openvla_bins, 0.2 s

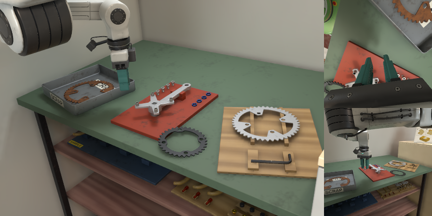R -119 -76 1165, 8 88 47, -3 -47 88, 28. Base. Camera 575, -9 -87 -48

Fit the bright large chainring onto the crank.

161 132 114 126 103 115 76 128 128 128
